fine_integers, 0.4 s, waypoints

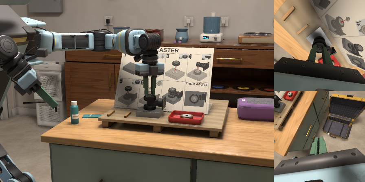R 515 -38 872, 41 49 -77, 76 -65 0, 4. L 525 496 802, 0 0 -100, 54 84 0, 20. Base. Camera 1309 -791 1154, -54 81 -23, 84 55 -1
51474,-3810,87209,-24622,-11439,-8854,430,52461,49598,80168,8839,30106,-61,1953,0,0,0

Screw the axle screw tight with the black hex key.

51464,-3821,87245,-24621,-11436,-8858,11,52460,49623,80226,8492,30155,-79,0,1,3,2
